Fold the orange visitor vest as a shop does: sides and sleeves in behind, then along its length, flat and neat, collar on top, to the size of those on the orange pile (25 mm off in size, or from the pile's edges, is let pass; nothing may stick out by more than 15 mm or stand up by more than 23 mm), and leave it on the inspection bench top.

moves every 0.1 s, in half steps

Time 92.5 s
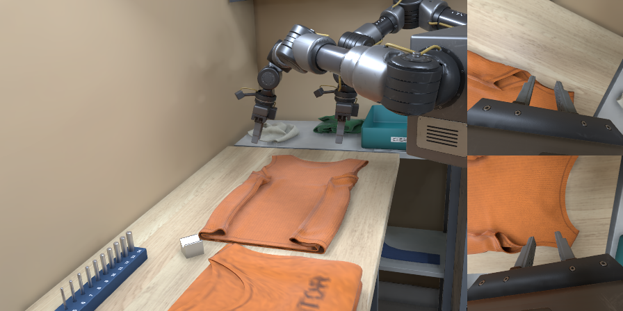C518 R573618613486599503525500597039e634522632 L508618632473596507525500597039e538539567

L497500496 B500500456
R497500496 B500500469
L495500497 B500500482
L495500497
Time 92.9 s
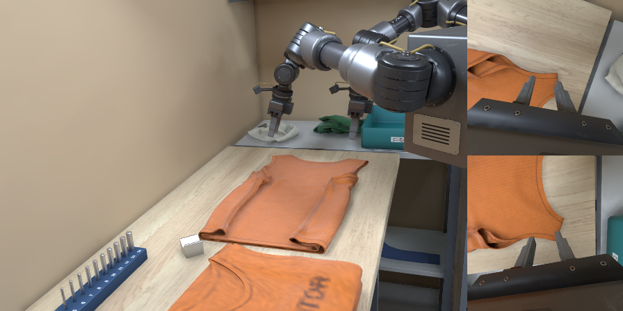C518 R584619619486599505534500594039e646522632 L521618644474596510535500594039e544538577

R496498498
hold
hold
hold
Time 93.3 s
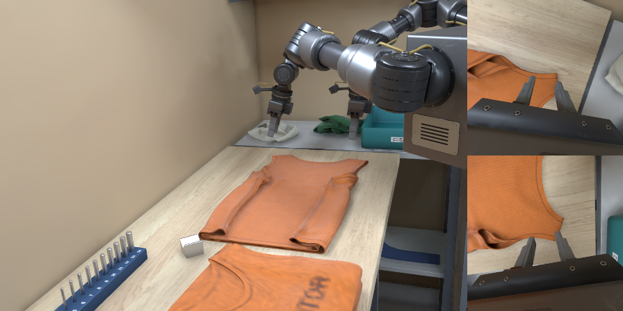C518 R584618619487599505534500594039e646522632 L521618643474596510535499594039e544538577

hold
hold
hold
R500506500 L502506501
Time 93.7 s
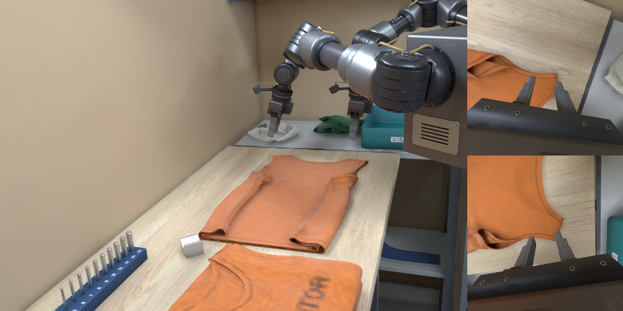C518 R584618619487599505534500594039e646522632 L521618643474596510535499594039e544538577

R504512500 L505512503
R506524501 L511524506
R508532502500502500500 L513532509500502500500
R510542503 L518542510
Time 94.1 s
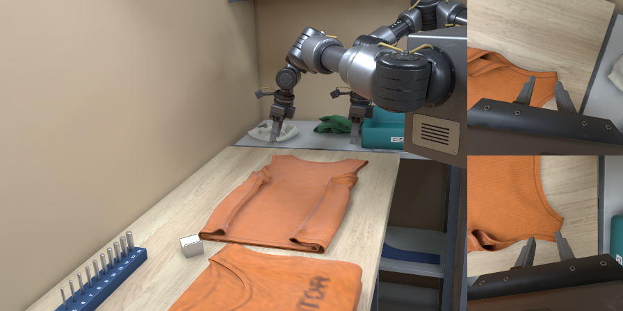C518 R585623619487599505535500594039e645525633 L523623645475596510535500594039e546542578

R510544503500502500500 L518544512500502500500
R511548501500502500500 L520548513
R510546503500502500500 L520546513500502500500
R512544504500502500500 L518542512
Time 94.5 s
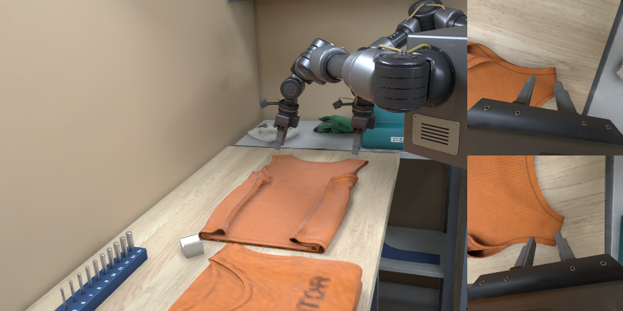C518 R587632620487599505536500593039e645532635 L527632647475596510536500593039e552550580

R510538503 L515538510
R507528499 L511528508499502502500
R504518500 L509518505
R503510499 L507508504
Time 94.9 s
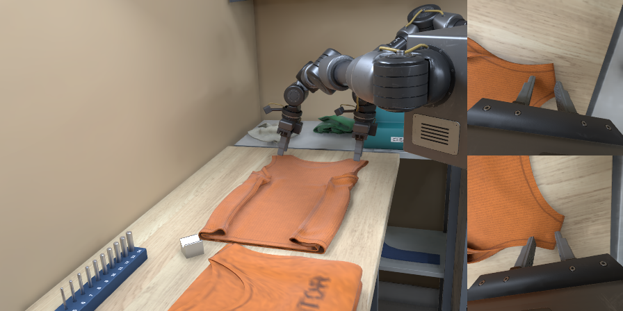C518 R588638620487599505536500593039e646536636 L529637649474596510537500593039e559558581

hold
hold
hold
R500500500 L498502499
R499502502 L498506499
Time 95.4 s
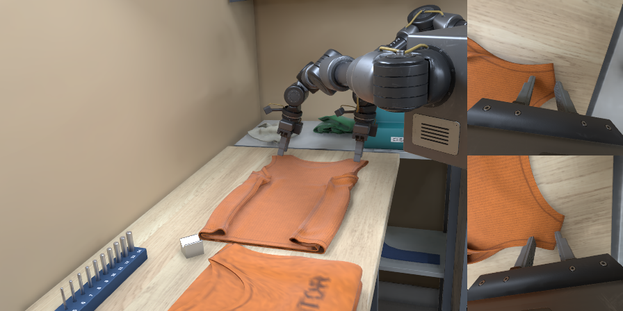C518 R588638620487599505536500593039e646537636 L529638649474596510537500593039e560558581

R499508502 L500508500
R497512501 L500512500502500501500
R497514501 L500514500
R497514501 L500514500
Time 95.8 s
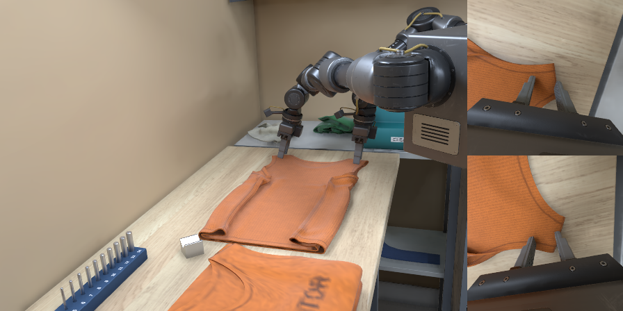C518 R588640620487599505537500593039e645538636 L529640649474596510537500593039e559559581

R497514501 L501512503
R497512501 L501512503501500503500
R500508500 L500510500
R500508500 L500508500
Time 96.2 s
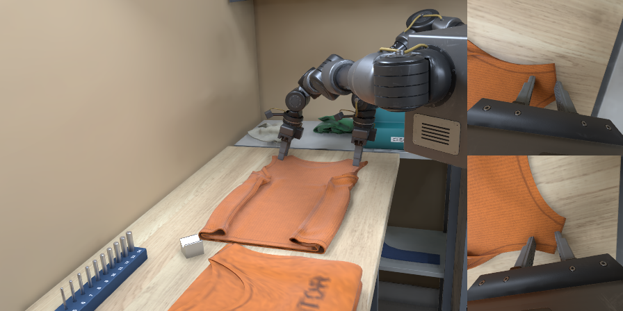C518 R588642620487599505536500593039e645540636 L529641649472596511537500593039e561562581

hold
hold
hold
R498506499501502498492 L498508499500500500490
R498506499501502498490 L498508499501500498490
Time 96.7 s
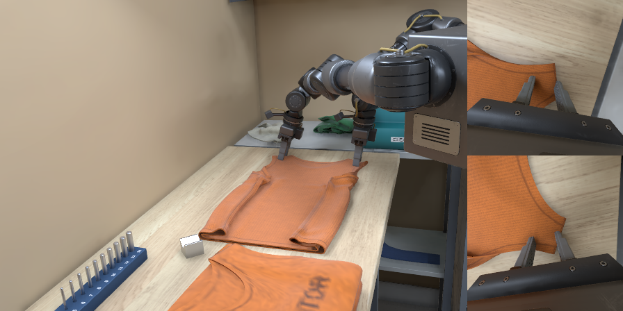C518 R588642620487599505537500593039e645540636 L529642649472595511537500593039e561562581

R497506496 L497506496499500497490
R497506496500500500490 L497508494499500497490
R497506496 L498508495500500500490
R499506497500500500492 L498506495500500500490
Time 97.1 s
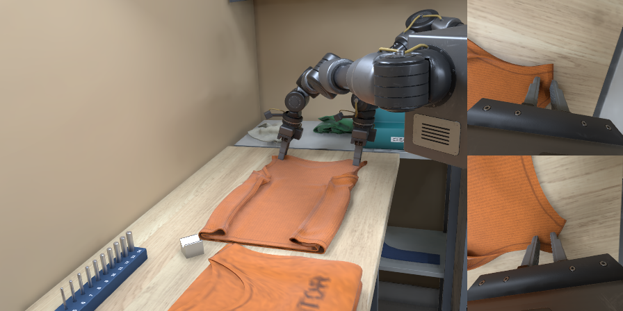C518 R587642619487599505537500593022e644540636 L528642648473596511537500593019e558560581

R497506496 L497508496500500500496
R497506496501500498495 L496508495498500499491
R498506495 L498506495
R498508495500500500497 L498506495501500498497
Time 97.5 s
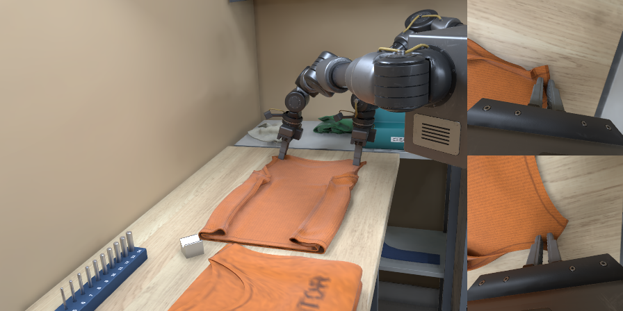C518 R587642619487599506537500593010e643540635 L528642647472596511537500593009e556559581

R497508494 L497506494501500498500
R497506494 L497506494
hold
hold
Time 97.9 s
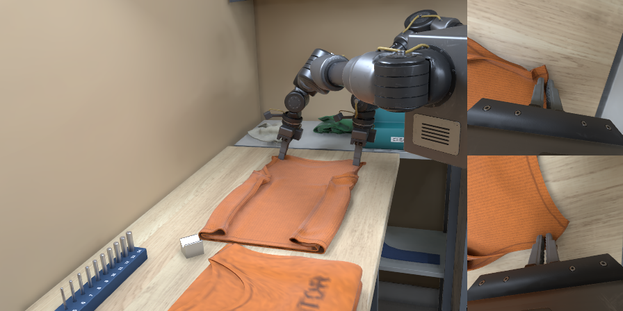C518 R586642618487599506537500593006e643540635 L528642646473596512537499593007e553557580

hold
hold
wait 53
R499502497 L497502496
R498498499 L497496496
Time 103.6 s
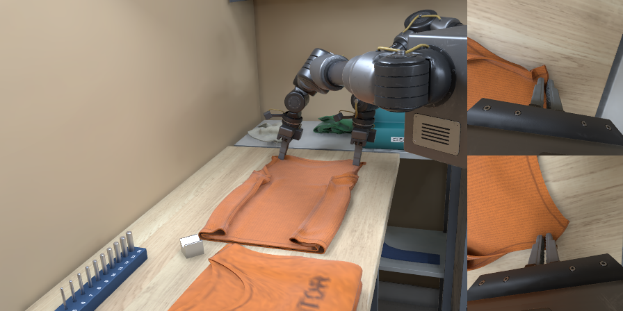C518 R586642618487599505537500593006e643540635 L528641646473596511537500593007e552557580

R498494499 L496492498
R500490500500500500495 L498488499
R500486500e499482497 L500486500502500501500
R502482501 L501482498
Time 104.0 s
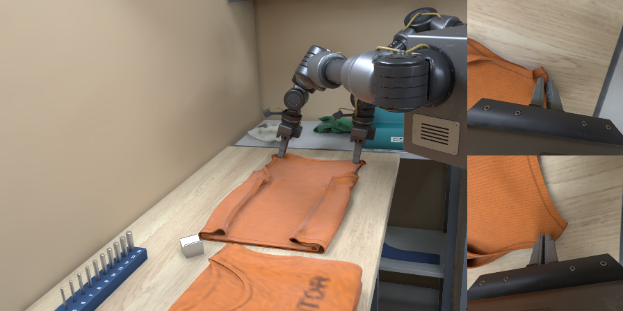C518 R586640618487599505537500593003e643538635 L527639646473595512537499593007e551554579

R500480500 L499480497
R500478500 L497476496502500501500
R499474502 L496472498
R499470502 L497470496504500502500
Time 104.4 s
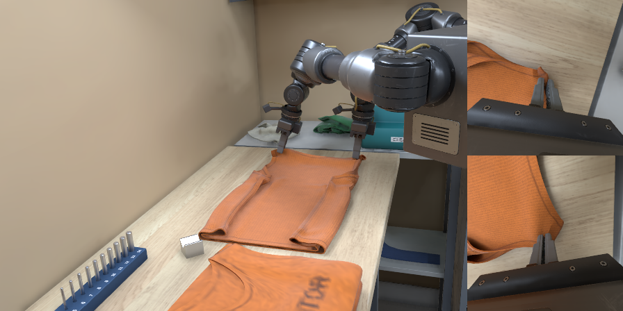C518 R586635618487599505537500593003e643535634 L527634646472595513537499593007e547550579

R500464500 L499464497
R502460501498500499500 L497458496504500502500
R501454503 L497454496503500504500
R500448504 L496448495504500505500
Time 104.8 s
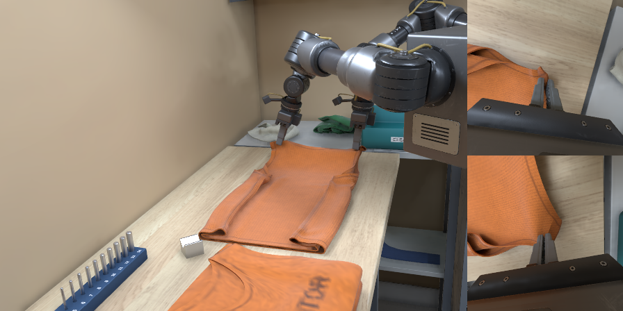C518 R586627618487599505537500593003e645529634 L526626645470594515537497593007e543543577

R499442502497500501500 L499442497506500506500
R501438503 L496438495506500506500
R501436503497500501500 L498434495506500506500
R501434503497498501500 L498434495506498506500
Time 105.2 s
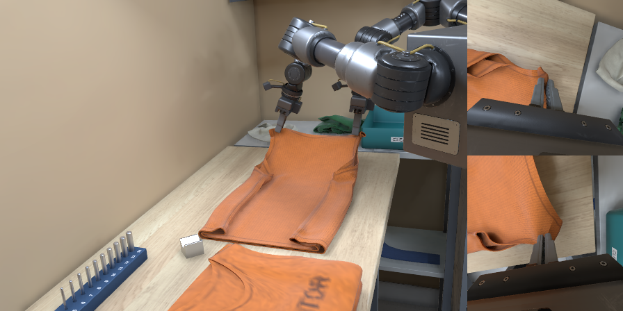C518 R586615619486599503537502593003e649522634 L526614644467592519537494593007e539534574

R502434501 L497434494506498506500
R500434500497500501500e517454489 L496434495506500506500
R498434499e517454486 L496432495508500507500
R496430498497500501500e517454486 L497430496510500507500e497446480
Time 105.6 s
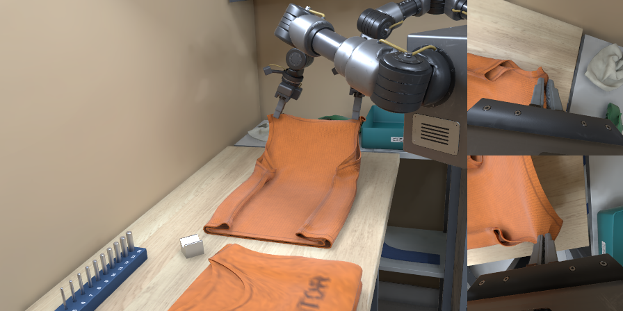C518 R586602619486599502537504593003e652513632 L525601643463590523537492592007e537525571

R497430496497500501500e515458485 L497428496510498507500e506438481
R499430497497500501500e515458485 L496428495508498507500e509438480
R498434495497500501500 L497434494508498507500
R497438494497500501500 L497438494508500507500
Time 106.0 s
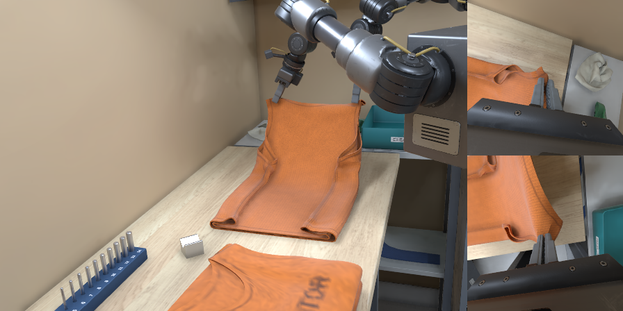C518 R585588618485599500537506593003e655505629 L525588642458587528537488592007e538514567

R493446492496500500500 L494446490508500507500
R493454487 L491452486507498504500
R491458479497500501500 L491456479507498504500e488460471
R488462471496500503500 L488460471505500503500e488452464
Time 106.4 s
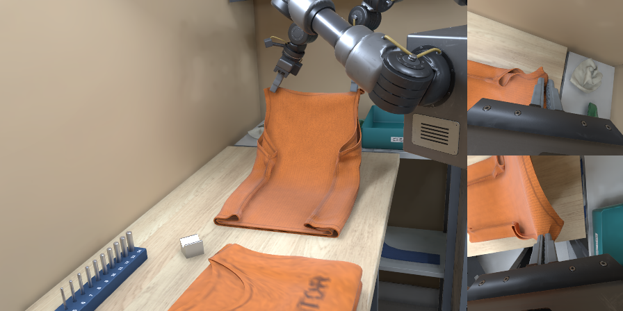C518 R584579615485599498537508593003e656500626 L523578639455584532536485592007e536507562

R486466463 L486468463505500503500e481456460
R485476460495500502500 L485476460
R483486459 L483486459503500499500
R484496462 L482494461503500499500
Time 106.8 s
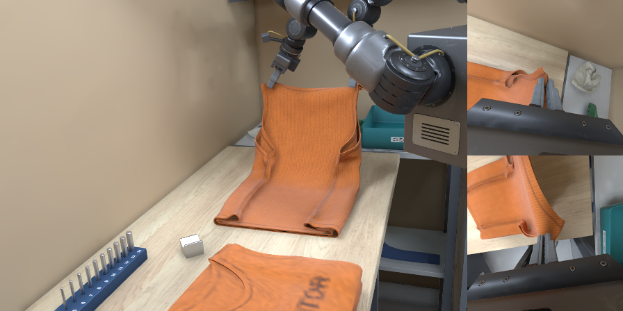C518 R581575608484599495537510592003e654497623 L520574631455583534537483591007e531500555

R484500462497500501500 L483500464
R485502460496500503500 L486502463
R485502460 L487500461
R487502461497500501500 L487500461501500498500
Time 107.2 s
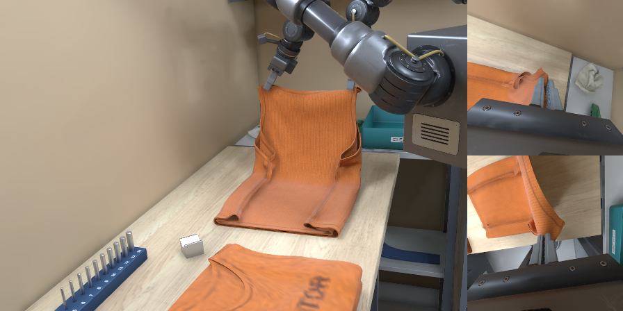C518 R578575600483598494537512592003e650498621 L517574624455582534537482591007e525499549

R487502461 L485502460
R486504463497500501500 L484504462
R485504465 L485506465
R488504468 L488504468
